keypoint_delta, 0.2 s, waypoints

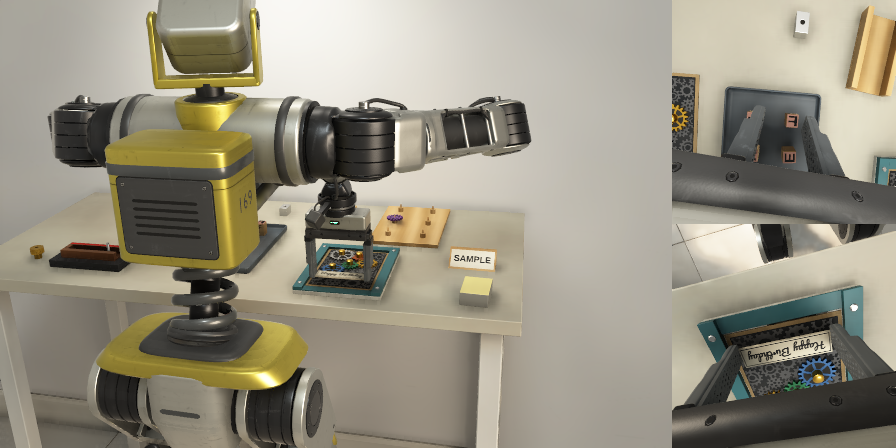R -11 553 1229, 0 100 0, -97 0 25, 93. L -204 482 1521, 16 91 38, 93 0 -38, 40. Base. Camera 1387, -1 35 94, 100 3 0

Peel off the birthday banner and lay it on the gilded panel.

R500503500494500503505500498 L500500500 B500500500
